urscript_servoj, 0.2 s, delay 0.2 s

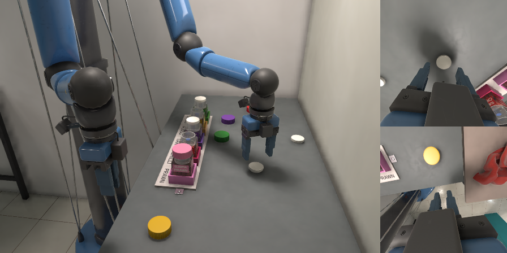R joints 28 -14 121 0 -107 -49, 309 -338 142, 0 0 -100, 36 -93 0, 17. L joints -19 16 72 0 -88 -26, 506 65 60, 0 0 -100, -71 -70 0, 66. Torso joints 804. Base. Camera 725 -688 541, -46 76 -45, 86 50 -2
servoj([0.4947, -0.2519, 2.1185, 0.0050, -1.8677, -0.8564]) # right
rq_move(208) # right
servoj([-0.3395, 0.2832, 1.2564, -0.0002, -1.5445, -0.4508]) # left
rq_move(77) # left
set_torso([0.804])
set_base([0.000, 0.000, 0.0000])

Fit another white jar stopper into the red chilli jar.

servoj([-0.3402, 0.2876, 1.2136, -0.0019, -1.5032, -0.4382]) # left
set_base([0.000, 0.000, 0.0001])
